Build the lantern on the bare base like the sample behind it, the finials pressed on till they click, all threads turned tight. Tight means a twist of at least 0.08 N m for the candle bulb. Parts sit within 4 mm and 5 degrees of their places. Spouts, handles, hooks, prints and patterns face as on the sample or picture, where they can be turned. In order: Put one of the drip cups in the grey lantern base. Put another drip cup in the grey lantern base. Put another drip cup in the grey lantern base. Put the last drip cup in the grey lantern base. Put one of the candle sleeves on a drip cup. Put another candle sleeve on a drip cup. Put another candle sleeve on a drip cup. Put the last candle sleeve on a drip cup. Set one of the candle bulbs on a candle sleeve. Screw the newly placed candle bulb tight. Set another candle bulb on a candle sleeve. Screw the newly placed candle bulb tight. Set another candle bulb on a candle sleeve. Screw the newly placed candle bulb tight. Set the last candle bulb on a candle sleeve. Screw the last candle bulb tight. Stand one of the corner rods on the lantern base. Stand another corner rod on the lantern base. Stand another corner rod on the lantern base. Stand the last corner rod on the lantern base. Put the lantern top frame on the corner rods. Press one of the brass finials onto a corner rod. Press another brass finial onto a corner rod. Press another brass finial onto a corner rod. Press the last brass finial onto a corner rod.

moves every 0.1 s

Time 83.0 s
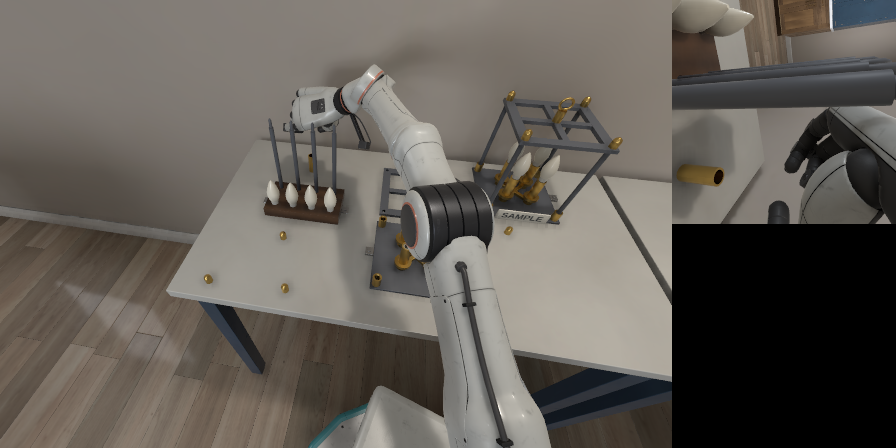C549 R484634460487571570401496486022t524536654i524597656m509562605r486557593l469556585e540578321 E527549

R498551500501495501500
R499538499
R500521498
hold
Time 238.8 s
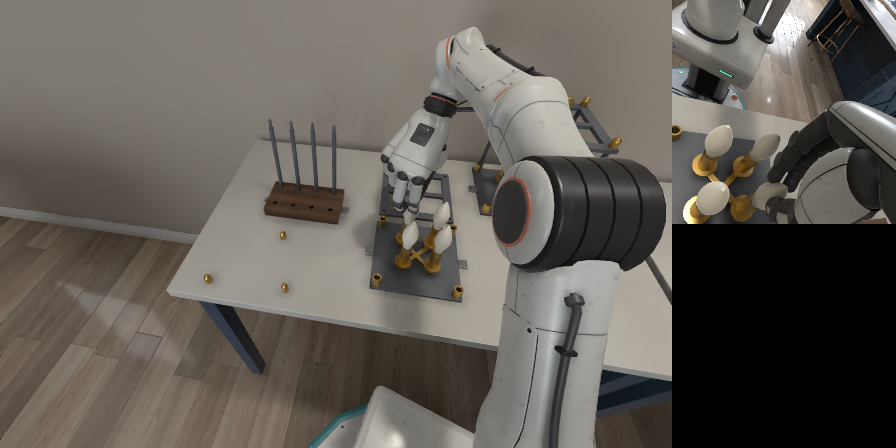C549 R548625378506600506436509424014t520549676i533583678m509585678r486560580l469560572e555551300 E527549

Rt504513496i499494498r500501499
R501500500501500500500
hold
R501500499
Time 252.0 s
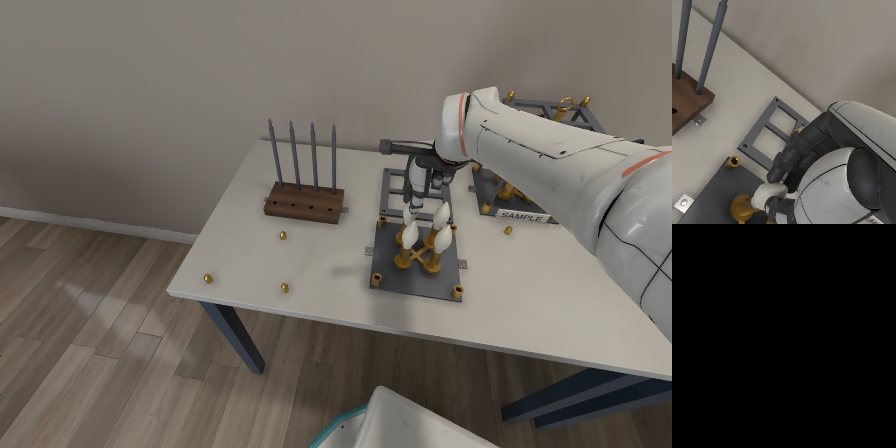C549 R548625378498600493517508598013t521549676i534582678m508584678r486557587l470557578e551532249 E527549

R500500498499528499500r500501496l500501497
R500500498499529499500
R500500499499532500500t501513496r500501496l500501497
R500500499499535500500
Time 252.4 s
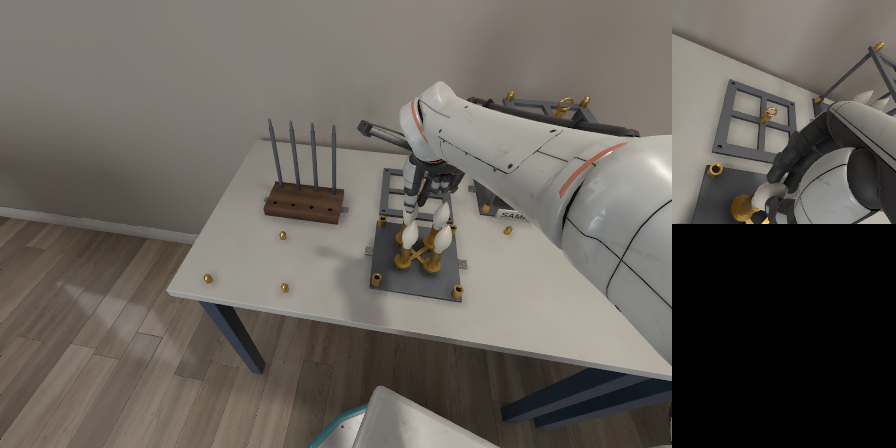C549 R548625378494600495560508580013t521549676i534582678m508584678r486558582l470559574e550532252 E527549

R500500499499540500500r499501497l500501497
R500500499498545500500
R500500499498547500500r499502498
R500500499498547500500
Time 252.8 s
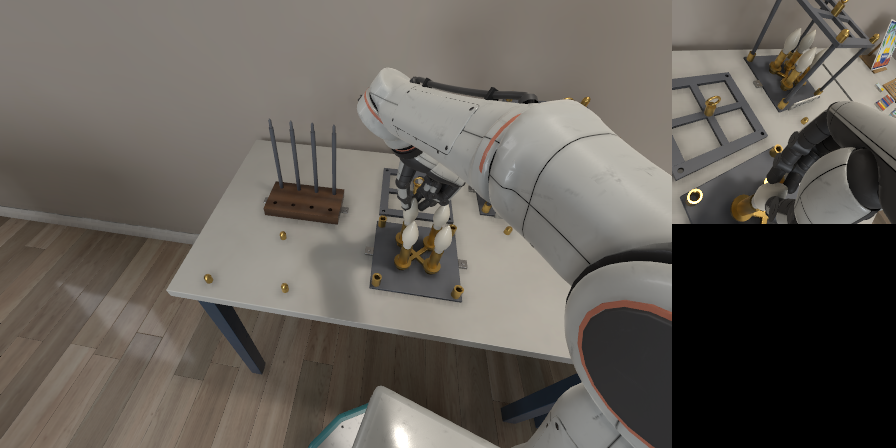C549 R548625378492600500597508525013t521549676i534582678m508584678r486560580l469559572e546534265 E527549

R500500499499549501500
R500500499499549501500
R499500499498550501500
R499500500498551502500
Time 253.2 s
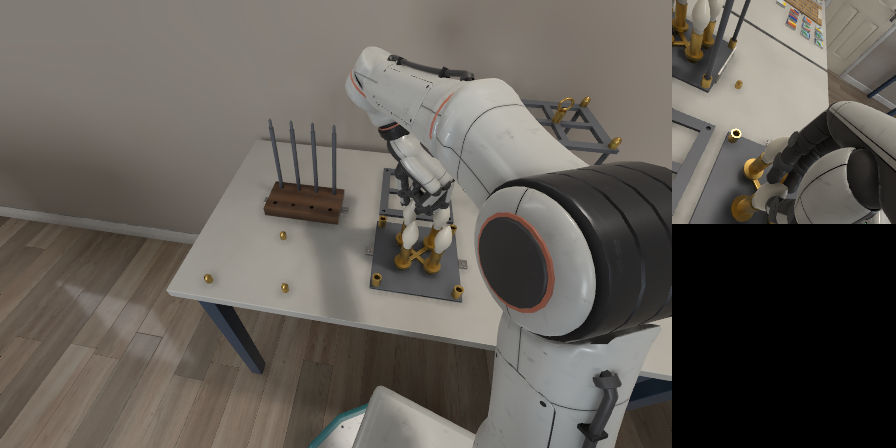C549 R548625378493600505592508462013t520549676i534582678m508584678r485560580l469559572e542541284 E527549

R500500500499553502500
R500500500500555502500
R499500500500555502500
R499500500500555502500
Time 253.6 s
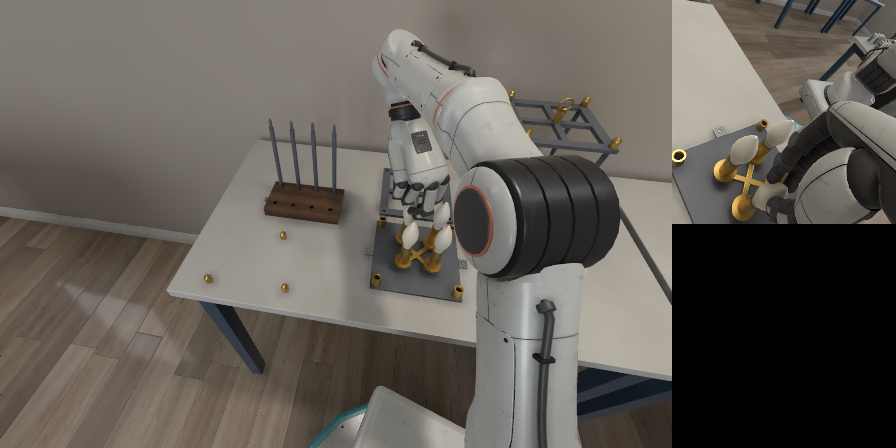C549 R548625378500600509525509403012t520550676i534582678m508585678r485560580l469559572e545551299 E527549

R500500500500552502500
R500500500501547503500
R500500500501544502500
R500500500501542502500
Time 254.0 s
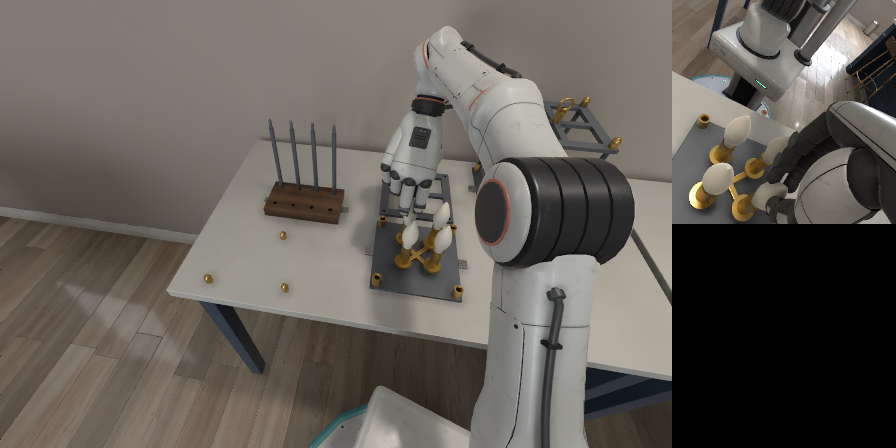C549 R548625378506600507456509411012t520550676i534582678m508584677r485560580l469559572e552553303 E527549

R501500501502534502500
R501500500502519502500
hold
hold
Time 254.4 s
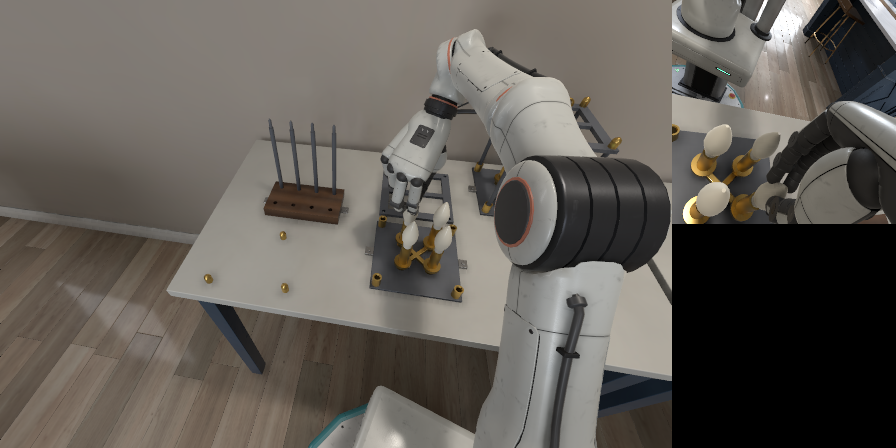C549 R548625378506600506435509424012t520550676i534582678m508584678r485560580l469559572e555551300 E527549

R501499500t502510497i499494498m500493497
Rt501504499i499497499m500497499
R501498500t500499500i500501500m500501500
R501498500501497500500
R501498500501482500500t500498500i500501500m500502500
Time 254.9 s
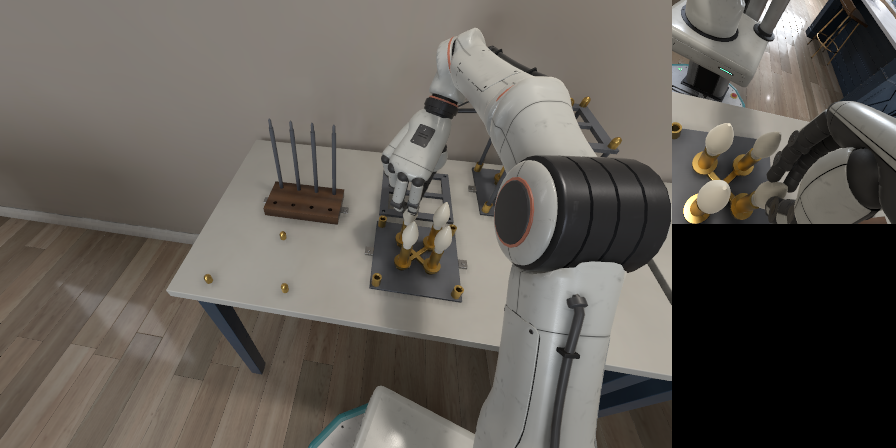C549 R548625378506600507437509423015t520549676i534585679m508586678r485560580l469559572e555551300 E527549

R501499499501467500500t500497500i500501500m500502500
R500499499500460500500t500495500i500504499m500504500r500500501l500500501
R500500499499459499500i499506499m500505500r501497504l500499502
R500500499500455499500t501497501i499506499m500503500r500498509l501497507
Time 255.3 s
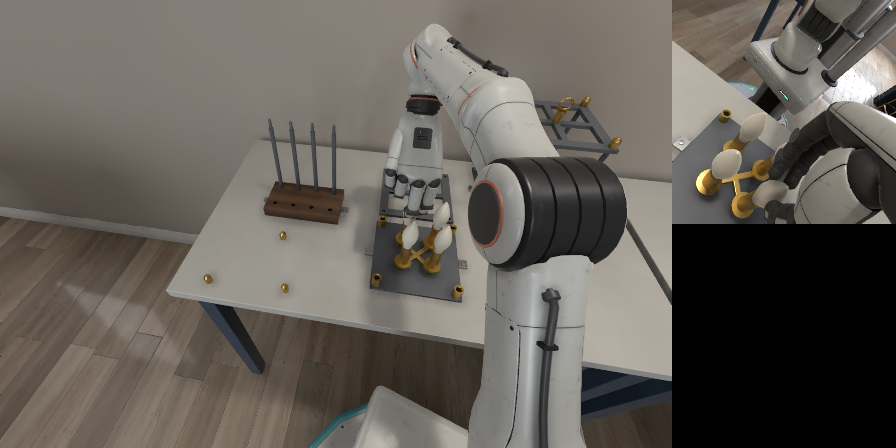C549 R549625378500599510494510401025t520544676i534590678m508591678r486558582l469559574e550553302 E527549

R500499499500450499500t501498501i500503500m501501500r500499506l501498505
R500498498500445499500i500500501r500499504l501498507
R499499498499444499500i500499500r500500503l501499506
R499499498499445498500i500499500r500500503
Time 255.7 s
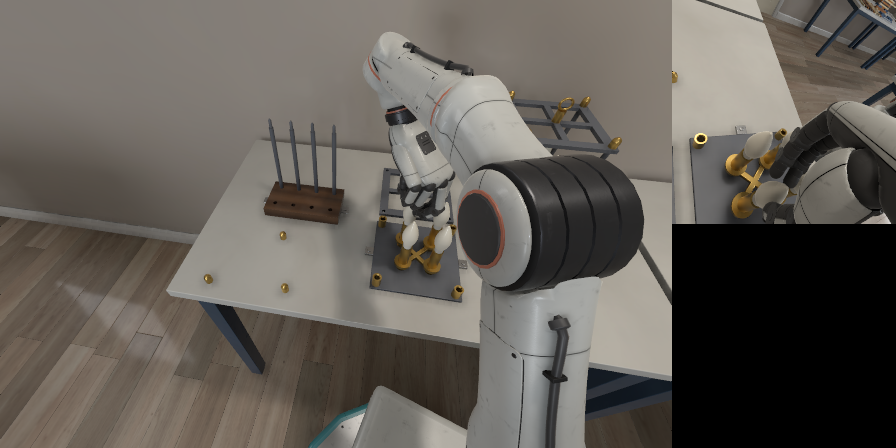C549 R548625378493600507568510427028t521542677i533591678m509591678r486557589l470556583e544547295 E527549

R500499499500446498500r500500503
R500498499501447499500r500500503l500500501
R500498499501450500500r500500503l500500501
R500498498501451499500
